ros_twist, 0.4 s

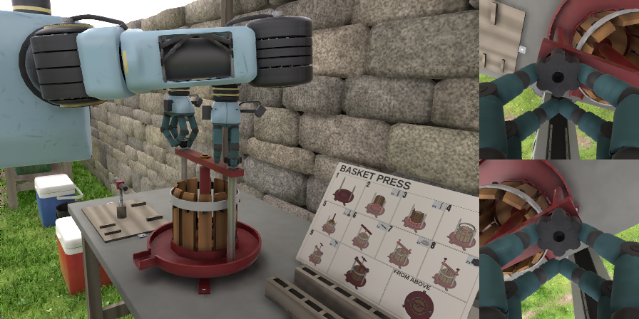R 409 -84 307, 0 0 -100, -49 -87 1, 25, tips 19 -21 130, 19 21 130, -19 5 125, -19 -5 125. L 408 155 307, -1 0 -100, 31 -95 0, 25, tips 19 20 130, 19 -22 131, -19 -5 126, -19 5 125. Base. Camera -33 -768 493, 56 80 -22, 82 -57 3

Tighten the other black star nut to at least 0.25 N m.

right_twist: {linear: {x: 0.035, y: 0.015, z: -0.001}, angular: {x: 0.00, y: 0.00, z: -2.16}}
right_gripper: {position: 0.010}
right_thumb: {thumb_x: 0.000, thumb_y: 0.000, thumb_z: 0.000}
right_index: {index_x: 0.000, index_y: 0.000, index_z: 0.000}
right_middle: {middle_x: 0.000, middle_y: 0.000, middle_z: 0.000}
right_ring: {ring_x: 0.000, ring_y: 0.000, ring_z: 0.000}
left_twist: {linear: {x: 0.012, y: 0.037, z: -0.001}, angular: {x: -0.01, y: -0.01, z: -2.14}}
left_gripper: {position: 0.011}
left_thumb: {thumb_x: 0.000, thumb_y: 0.003, thumb_z: 0.002}
left_index: {index_x: 0.000, index_y: -0.003, index_z: 0.003}
left_middle: {middle_x: 0.000, middle_y: -0.003, middle_z: 0.001}
left_ring: {ring_x: 0.000, ring_y: 0.000, ring_z: 0.000}
cmd_vel: {linear: {x: 0.000, y: 0.000}, angular: {z: 0.000}}
